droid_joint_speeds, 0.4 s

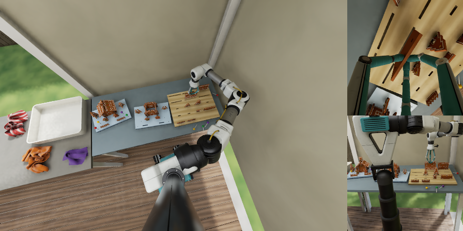R joints 64 63 -76 74 -98 77 21, 543 -443 122, 0 1 -100, -98 20 0, 1, tips 0 -8 198, 4 5 197, -3 5 199. Torso joints 525. Base. Camera 27 -35 1185, 33 -14 -93, -40 -92 0

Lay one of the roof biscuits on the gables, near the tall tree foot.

[0.07, -0.05, 0.03, 0.21, 0.29, -0.02, 0.84, 0.72, 0.000, 0.000, 0.000, 0.000, 0.000, 0.000, 0.000, 0.000, 0.000, -0.002, 0.000, 0.000, 0.000]
